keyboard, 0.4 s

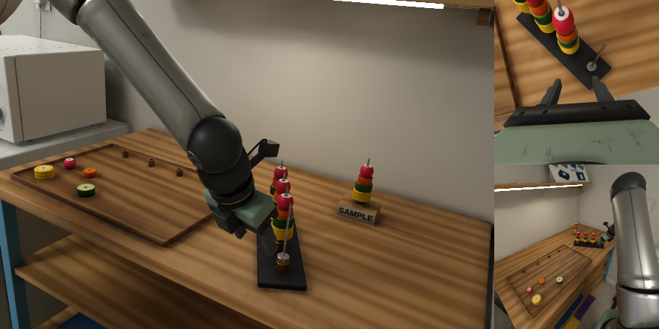R 46 378 629, 34 86 37, 74 0 -67, 60. Base. Camera 454, 3 36 93, 100 -8 0

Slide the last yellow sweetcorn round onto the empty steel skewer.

> a81 r4 w49 q10
